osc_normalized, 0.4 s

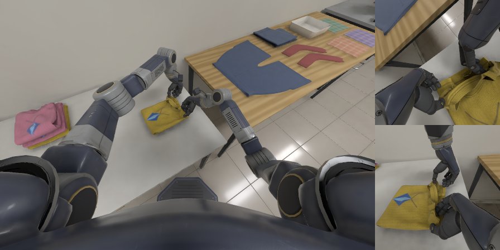R 503 19 850, -32 56 -76, 94 31 -17, 28, tips 15 25 124, 21 69 125, 4 69 125, -13 69 122, -27 71 109. L 629 91 847, -25 43 -87, -50 71 50, 28, tips 15 -25 124, 21 -68 125, 4 -69 125, -12 -69 122, -28 -71 109. Base. Head 0 60. Camera 101 0 1413, 50 0 -87, 0 -100 0

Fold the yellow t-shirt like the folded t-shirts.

[0.065, -0.105, 0.014, -0.079, -0.046, -0.001, 0.41, 0.000, 0.000, 0.000, 0.000, 0.000, 0.000, 0.000, 0.000, 0.000, 0.000, 0.000, 0.000, 0.000, 0.000, 0.000, 0.063, -0.106, 0.004, -0.043, -0.027, 0.002, 0.41, 0.000, 0.000, 0.000, 0.000, 0.000, 0.000, 0.000, 0.000, 0.000, 0.000, 0.000, 0.000, 0.000, 0.000, 0.000, 0.000, 0.000, 0.000, 0.000, 0.000]
